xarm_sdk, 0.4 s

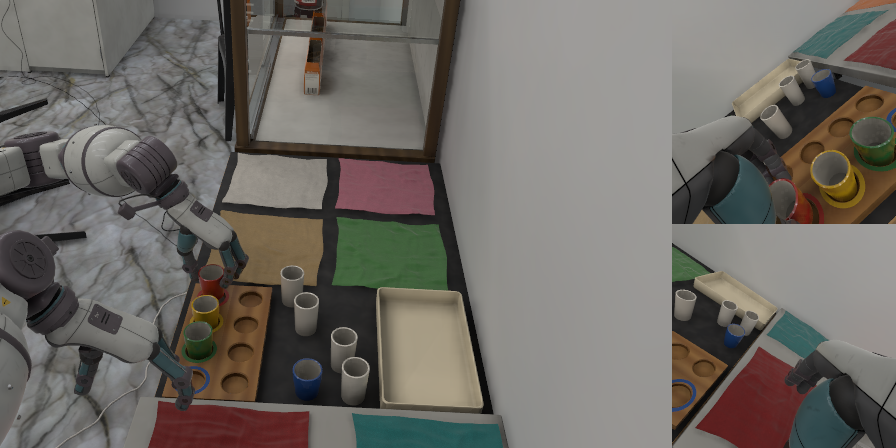R 636 -9 188, 0 0 -100, 100 0 0, 119, tips 21 -14 152, 30 130 154, 6 130 155. L 671 369 80, 1 0 -100, -99 17 -1, 42, tips 22 -25 154, 29 -87 155, 6 -87 155. Base. Camera 903 -613 927, 1 81 -58, 100 3 5
right.set_servo_cartesian([636.1, -8.8, 187.9, -180.0, 0.0, 89.9])
right.set_gripper_position(850)
right.move_thumb(21.3, -13.5, 151.9)
right.move_index(30.0, 129.6, 153.6)
right.move_middle(5.7, 130.2, 154.5)
left.set_servo_cartesian([671.1, 368.7, 80.0, -179.6, -0.1, -99.6])
left.set_gripper_position(299)
left.move_thumb(21.6, -24.7, 153.7)
left.move_index(29.5, -87.2, 154.8)
left.move_middle(5.8, -86.9, 154.6)
base.move(0.0, 0.0, 0.0)

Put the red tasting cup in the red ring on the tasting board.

right.set_servo_cartesian([636.1, -8.7, 187.9, -180.0, 0.0, 90.0])
left.set_servo_cartesian([671.4, 369.9, 69.9, -179.6, -0.1, -99.6])
left.set_gripper_position(193)
left.move_thumb(22.7, -34.1, 152.2)
left.move_index(30.0, -81.1, 153.6)
left.move_middle(5.9, -83.0, 153.6)
